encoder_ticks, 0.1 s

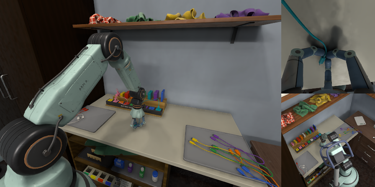R joints 8 42 100 2 33 123, 500 -72 0, -1 0 -100, -68 -74 0, 11, tips 0 -19 133, 2 1 133, -16 9 133. Torso joints 309. Base. Camera -144 -360 551, 85 35 -40, 38 -93 0
2139,2531,3181,2066,2429,3450,11,0,-19,133,2,1,133,-16,9,133,309,0,0,2048

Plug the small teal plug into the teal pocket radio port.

2139,2532,3181,2066,2428,3450,2,0,-13,130,-2,-1,128,-9,5,129,309,0,0,2048
